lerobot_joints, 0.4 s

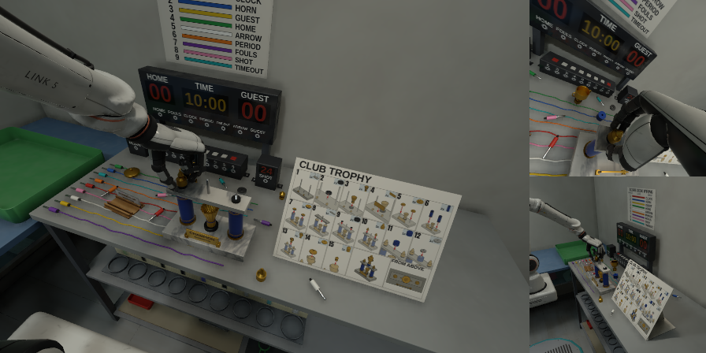R joints -18 -5 130 -55 39 64, 536 83 200, -1 -1 -100, 93 -38 -1, 32, tips 21 40 176, 34 93 179, 9 93 178, -14 58 93, -30 55 84. Torso joints 574. Base. Camera 92 -240 634, 77 16 -62, 26 -96 8
{"j1.pos": -18.4, "j2.pos": -4.8, "j3.pos": 130.4, "j4.pos": -55.2, "j5.pos": 39.3, "j6.pos": 63.7, "grip.pos": 23, "thumb_x.pos": 21.1, "thumb_y.pos": 40.0, "thumb_z.pos": 176.4, "index_x.pos": 34.0, "index_y.pos": 93.2, "index_z.pos": 178.6, "middle_x.pos": 9.3, "middle_y.pos": 92.7, "middle_z.pos": 177.8, "ring_x.pos": -14.4, "ring_y.pos": 57.8, "ring_z.pos": 93.0, "little_x.pos": -30.2, "little_y.pos": 55.3, "little_z.pos": 84.2, "t1.pos": 573.6, "forward.pos": 0.0, "left.pos": 0.0, "turn_left.pos": 0.0}

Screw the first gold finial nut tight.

{"j1.pos": -11.2, "j2.pos": -7.6, "j3.pos": 133.1, "j4.pos": -31.4, "j5.pos": 23.8, "j6.pos": 29.3, "grip.pos": 23, "thumb_x.pos": 21.4, "thumb_y.pos": 39.3, "thumb_z.pos": 176.4, "index_x.pos": 34.0, "index_y.pos": 93.2, "index_z.pos": 178.6, "middle_x.pos": 9.3, "middle_y.pos": 92.8, "middle_z.pos": 177.8, "ring_x.pos": -14.4, "ring_y.pos": 56.9, "ring_z.pos": 94.2, "little_x.pos": -29.5, "little_y.pos": 55.2, "little_z.pos": 84.1, "t1.pos": 573.6, "forward.pos": 0.0, "left.pos": 0.0, "turn_left.pos": 0.0}
